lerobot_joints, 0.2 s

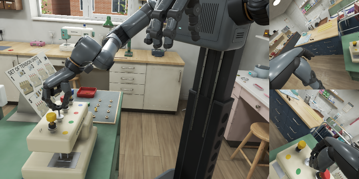R joints 41 30 -51 86 14 -79 77, 660 -126 251, 1 0 -100, 93 -37 1, 14, tips 17 30 123, 25 61 125, 6 61 124, -14 42 57. L joints 37 67 -12 127 61 -95 48, 549 258 541, 0 0 -100, -100 0 0, 96, tips 17 13 122, 29 -106 123, 6 -107 125, -18 -107 121. Torso joints 865. Camera 858 515 597, -59 -70 -40, -78 62 6
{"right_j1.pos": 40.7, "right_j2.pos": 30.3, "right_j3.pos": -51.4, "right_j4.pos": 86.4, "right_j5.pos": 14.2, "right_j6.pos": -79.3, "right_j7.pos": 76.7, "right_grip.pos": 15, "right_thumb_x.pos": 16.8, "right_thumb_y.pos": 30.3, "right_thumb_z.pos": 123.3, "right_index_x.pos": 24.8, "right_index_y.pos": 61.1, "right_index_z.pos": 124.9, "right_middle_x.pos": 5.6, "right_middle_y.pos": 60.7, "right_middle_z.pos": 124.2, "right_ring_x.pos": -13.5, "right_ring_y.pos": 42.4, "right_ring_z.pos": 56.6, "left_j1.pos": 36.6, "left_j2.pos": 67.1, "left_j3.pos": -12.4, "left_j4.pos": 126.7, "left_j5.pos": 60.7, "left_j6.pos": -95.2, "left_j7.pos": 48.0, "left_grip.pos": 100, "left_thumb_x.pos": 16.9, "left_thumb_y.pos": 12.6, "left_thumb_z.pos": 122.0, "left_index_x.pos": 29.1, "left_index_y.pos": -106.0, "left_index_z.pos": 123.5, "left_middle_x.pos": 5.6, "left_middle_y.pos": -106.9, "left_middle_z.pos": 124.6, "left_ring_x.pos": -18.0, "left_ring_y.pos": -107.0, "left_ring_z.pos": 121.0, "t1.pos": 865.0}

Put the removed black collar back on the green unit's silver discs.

{"right_j1.pos": 40.5, "right_j2.pos": 30.1, "right_j3.pos": -51.7, "right_j4.pos": 85.7, "right_j5.pos": 13.8, "right_j6.pos": -78.6, "right_j7.pos": 76.9, "right_grip.pos": 0, "right_thumb_x.pos": 17.9, "right_thumb_y.pos": 39.5, "right_thumb_z.pos": 121.1, "right_index_x.pos": 24.8, "right_index_y.pos": 55.8, "right_index_z.pos": 123.5, "right_middle_x.pos": 5.6, "right_middle_y.pos": 56.2, "right_middle_z.pos": 122.5, "right_ring_x.pos": -13.4, "right_ring_y.pos": 42.1, "right_ring_z.pos": 56.6, "left_j1.pos": 36.7, "left_j2.pos": 67.1, "left_j3.pos": -12.4, "left_j4.pos": 126.6, "left_j5.pos": 60.7, "left_j6.pos": -95.2, "left_j7.pos": 48.0, "left_grip.pos": 100, "left_thumb_x.pos": 16.8, "left_thumb_y.pos": 12.6, "left_thumb_z.pos": 122.0, "left_index_x.pos": 29.1, "left_index_y.pos": -106.0, "left_index_z.pos": 123.5, "left_middle_x.pos": 5.6, "left_middle_y.pos": -106.9, "left_middle_z.pos": 124.6, "left_ring_x.pos": -18.0, "left_ring_y.pos": -107.0, "left_ring_z.pos": 121.0, "t1.pos": 865.0}
